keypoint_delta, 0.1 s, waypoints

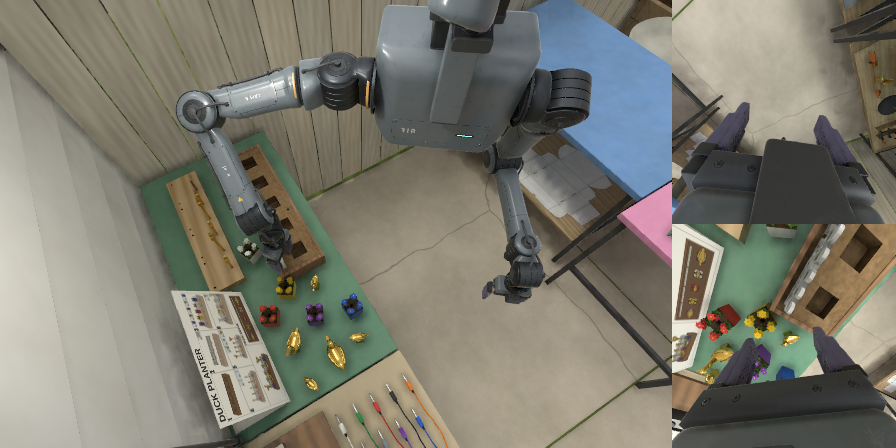R -241 1125 472, 0 100 0, 34 0 94, 78. L 463 1219 355, 0 100 0, -98 0 17, 94. Base. Camera 2117, -5 89 46, 100 6 0

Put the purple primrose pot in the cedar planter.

R527520457513500498490500505 L500500500500500500500500500 B500500500
